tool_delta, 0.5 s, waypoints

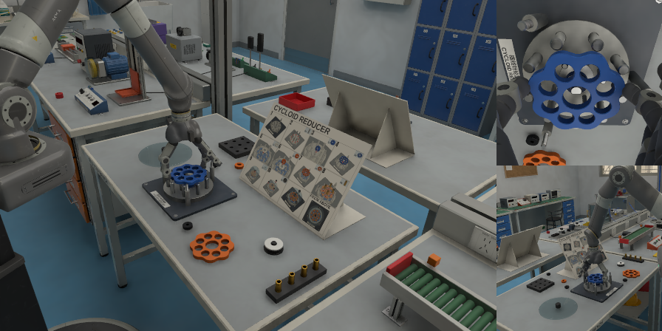R -195 635 1123, 3 100 -2, 82 -2 57, 111, tips 0 -71 176, 30 97 176, 0 63 178, -30 107 171. Base. Camera 722, 1 48 87, 100 -2 0

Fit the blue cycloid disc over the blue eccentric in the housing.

R500500512501500501486t500519501i500500500m500472499r500502499 B500500499
